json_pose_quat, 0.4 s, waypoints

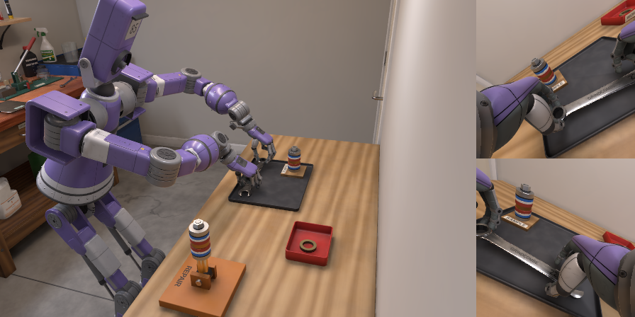R 513 182 19, 2 21 -98, 100 -4 1, 29, tips 15 16 125, 15 78 125, 6 44 75, -10 40 66. L 520 358 41, 1 -5 -100, -100 3 -1, 25, tips 16 -27 124, 25 -68 125, 5 -66 125, -10 -41 60. Base. Camera 886 -1026 775, -29 84 -45, 95 30 -4
{"right": {"position": [0.513, 0.182, 0.019], "rotation": [0.069, -0.715, -0.691, -0.079], "gripper": 0.029, "thumb": [0.015, 0.016, 0.125], "index": [0.015, 0.078, 0.125], "middle": [0.006, 0.044, 0.075], "ring": [-0.010, 0.040, 0.066]}, "left": {"position": [0.520, 0.358, 0.041], "rotation": [0.014, 0.696, -0.717, 0.020], "gripper": 0.025, "thumb": [0.016, -0.027, 0.124], "index": [0.025, -0.068, 0.125], "middle": [0.005, -0.066, 0.125], "ring": [-0.010, -0.041, 0.060]}, "base": [0.000, 0.000, 0.000]}

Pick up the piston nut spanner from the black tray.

{"right": {"ring": [-0.010, 0.040, 0.067]}, "left": {"position": [0.519, 0.357, 0.052], "rotation": [0.015, 0.696, -0.718, 0.021], "gripper": 0.010, "thumb": [0.017, -0.054, 0.114], "index": [0.022, -0.051, 0.121], "middle": [0.005, -0.053, 0.120], "ring": [-0.010, -0.042, 0.056]}}
